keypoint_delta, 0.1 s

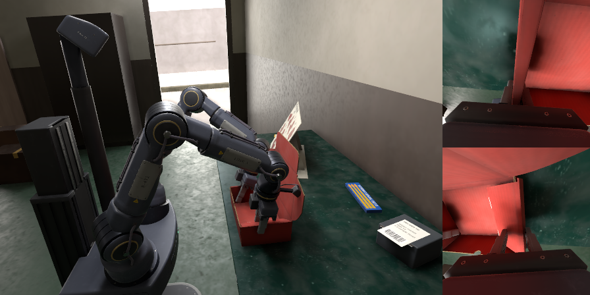R 88 552 719, -15 97 17, 8 18 -98, 37. L 33 596 948, -39 92 -4, 10 0 -100, 13. Base. Camera 622, -2 37 93, 100 6 0

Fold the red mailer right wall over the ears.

R498519512470505464471490472 L501501500497500504498500495 B500500500
